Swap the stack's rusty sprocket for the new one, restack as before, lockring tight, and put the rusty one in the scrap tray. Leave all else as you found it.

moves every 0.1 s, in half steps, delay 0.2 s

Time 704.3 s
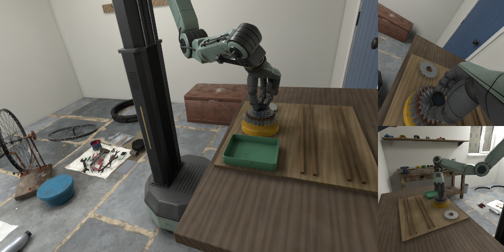C529 R550587431501600500573499568037t520527649i531583650m509584650r486551568e499539485

Rt499505499i500498500m500497499r500501500
R502500499501502502500t501500500i500501500m500500501r500499500
Rt500499500m500501500r500499501
R500500500500502500500i500501500
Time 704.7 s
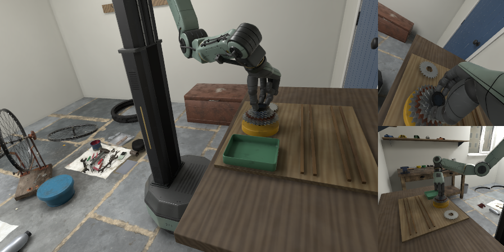C529 R550587431501600500573500569037t520527649i531583650m509584650r486551567e499539486

R500500500500516500500t500499500i500501500m500501499
R500500500500538500500t500498500i500502500m500502500
R498500501500560500500t500497500i500503500m500503500
R498500501500578500500i500502500
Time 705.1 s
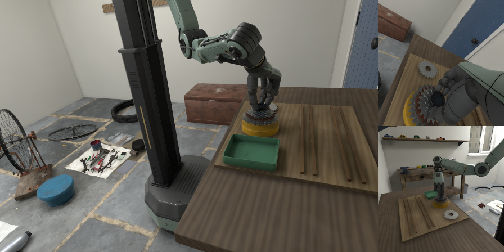C529 R550587431500600500577500564040t520526649i531585650m509586650r486550568e499540486

R500500503500586500500t500499500r500499504
R500502503500584500500t500501500i500501500r500499506
R500502500500582500500r500499507
R500500500500578500500r500499507
